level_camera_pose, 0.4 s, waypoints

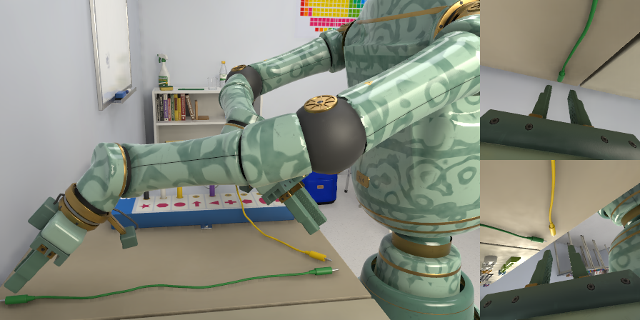R 135 293 662, 60 73 -33, 49 -2 87, 30. L -311 313 515, -69 71 -13, 18 -1 -98, 30. Base. Camera 359, 0 26 97, 100 -1 0
R534573416560573467549498587030 L422578379431571487518499402030 B500500500

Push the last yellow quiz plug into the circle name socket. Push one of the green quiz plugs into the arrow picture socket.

R534578415559571462555499584030
